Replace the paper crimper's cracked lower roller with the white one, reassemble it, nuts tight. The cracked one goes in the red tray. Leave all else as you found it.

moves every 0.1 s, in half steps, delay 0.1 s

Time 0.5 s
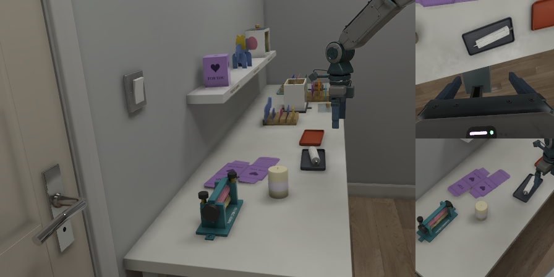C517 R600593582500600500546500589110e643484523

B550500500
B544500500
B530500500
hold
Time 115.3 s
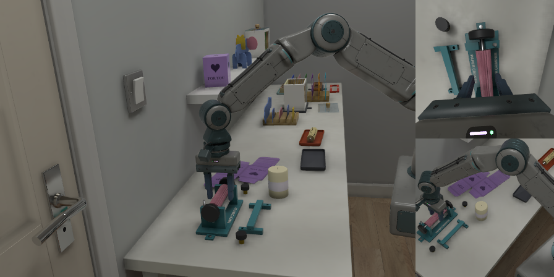C517 R498617506499600500404499529048e574516523

R507444498
R517446496498500499492
R534466489
R551490485
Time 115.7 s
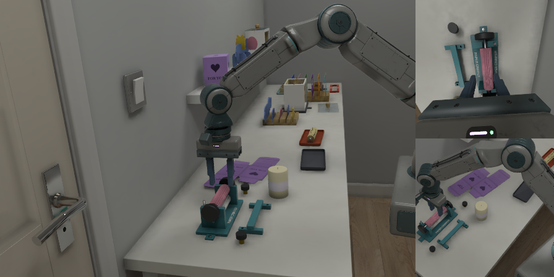C517 R500606506500600500404500529040e578511523

R565518479
R572540478
R567552480
R555550484
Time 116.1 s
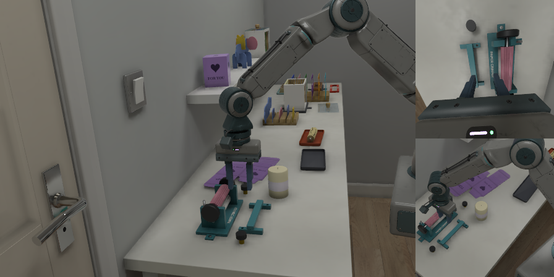C517 R514611502500600499404500529040e585504522

R538538489
R524526492
R512514496
hold
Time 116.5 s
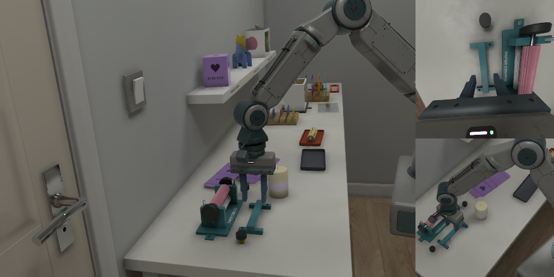C517 R521618500500600499404500529040e586503521

hold
hold
R500506500
R502514501
R501524503
